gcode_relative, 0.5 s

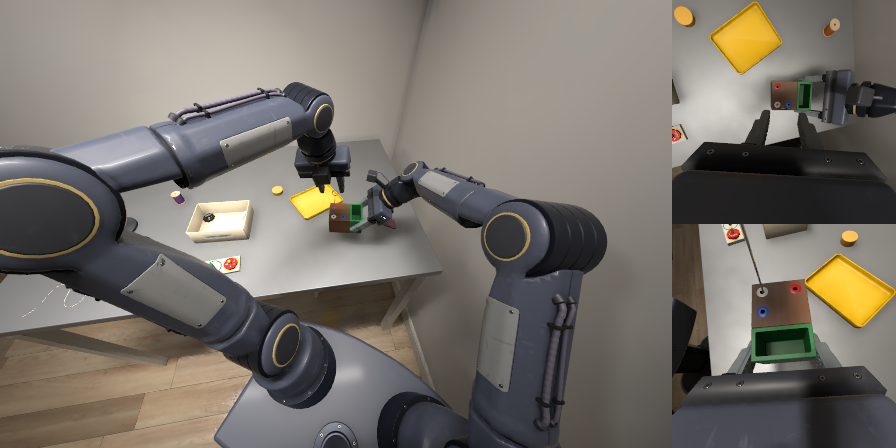R 461 192 93, -27 61 -74, 91 41 0, 70. L 407 242 246, 29 -3 -96, 36 -92 14, 40. Camera 39 37 629, 55 29 -78, 47 -89 0

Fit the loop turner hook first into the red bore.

T1 G91 G1 X0.3 Y-0.4 Z-0.4 A0.0 B0.0 C0.0 S59.8
T2 G91 G1 X12.7 Y-1.0 Z-28.5 A-0.5 B-0.1 C-1.3 S35.7
